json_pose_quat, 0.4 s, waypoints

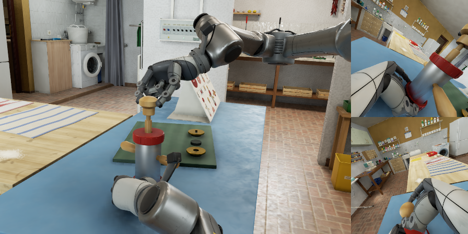R 593 -153 223, 23 74 -64, 94 -33 -4, 25, tips 13 19 134, 16 73 135, 7 48 68, -11 46 60. L 592 -121 26, -3 -92 -39, -100 2 4, 40, tips 12 -12 134, 17 -87 136, 7 -48 67, -11 -47 60. Base. Camera 395 511 381, 19 -94 -27, -98 -21 4
{"right": {"position": [0.593, -0.153, 0.223], "rotation": [0.262, -0.744, -0.515, -0.336], "gripper": 0.025, "thumb": [0.013, 0.019, 0.134], "index": [0.016, 0.073, 0.135], "middle": [0.007, 0.048, 0.068], "ring": [-0.011, 0.046, 0.060]}, "left": {"position": [0.592, -0.121, 0.026], "rotation": [0.407, 0.592, -0.586, 0.374], "gripper": 0.040, "thumb": [0.012, -0.012, 0.134], "index": [0.017, -0.087, 0.136], "middle": [0.007, -0.048, 0.067], "ring": [-0.011, -0.047, 0.060]}, "base": [0.000, 0.000, 0.000]}

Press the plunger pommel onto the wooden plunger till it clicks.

{"right": {"position": [0.593, -0.153, 0.213], "gripper": 0.010, "thumb": [0.012, 0.043, 0.129], "index": [0.020, 0.051, 0.128], "ring": [-0.011, 0.046, 0.061]}, "left": {"rotation": [0.407, 0.591, -0.586, 0.375], "gripper": 0.025, "thumb": [0.010, -0.034, 0.131], "index": [0.019, -0.065, 0.133], "middle": [0.007, -0.048, 0.068], "ring": [-0.011, -0.046, 0.060]}}
